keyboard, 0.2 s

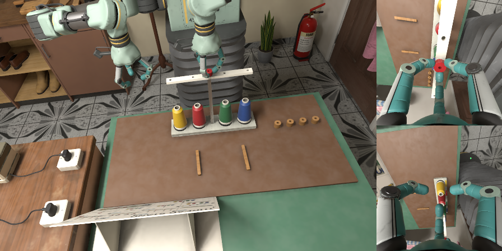R -257 578 711, 0 100 0, 54 0 84, 46, tips 0 -31 132, 27 16 132, -26 16 133. L 1 575 719, 1 100 0, -64 0 77, 22, tips 0 20 146, 16 -9 146, -17 -9 146. Base. Camera 878, -9 76 64, 99 12 0

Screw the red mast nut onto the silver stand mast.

L> a1 f1 e25 x15
